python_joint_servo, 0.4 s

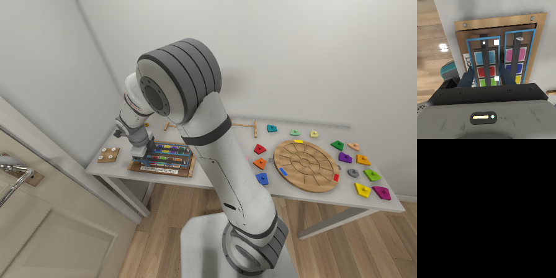R joints -43 27 109 -3 43 151, 433 337 860, 4 -1 -100, 96 -27 4, 55. Torso joints 415. Base. Camera 1 138 1444, 65 -10 -75, -15 -99 0
arm.servo_j([-0.751, 0.470, 1.908, -0.051, 0.745, 2.636])
arm.gripper.move(0.055)
torso.move(0.415)
base.move(0.000, 0.000, 0.000)

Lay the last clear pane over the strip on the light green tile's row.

arm.servo_j([-0.752, 0.496, 1.913, -0.058, 0.714, 2.643])
arm.gripper.move(0.046)
